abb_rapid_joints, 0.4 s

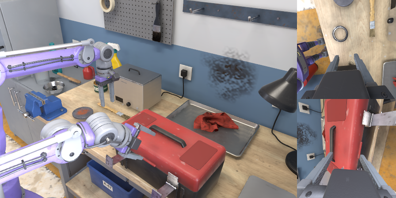R joints 15 -49 83 15 39 72, 308 -228 213, 72 -4 -70, -69 5 -72, 80. L joints -9 7 88 -1 83 95, 447 107 194, 0 0 -100, 100 -6 0, 44. Torso joints 302. Camera -179 -620 767, 68 53 -51, 62 -79 0
T_ROB_R: MoveAbsJ [15.1,-49.0,83.4,15.1,38.9,71.7], vmax, fine, tool0;
T_ROB_R: g_MoveTo 79.8;
T_ROB_L: MoveAbsJ [-8.8,6.8,88.2,-1.2,83.4,95.4], vmax, fine, tool0;
T_ROB_L: g_MoveTo 43.7;
Set_torso [301.7];

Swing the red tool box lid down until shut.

T_ROB_R: MoveAbsJ [14.1,-44.3,76.3,10.9,45.2,75.3], vmax, fine, tool0;
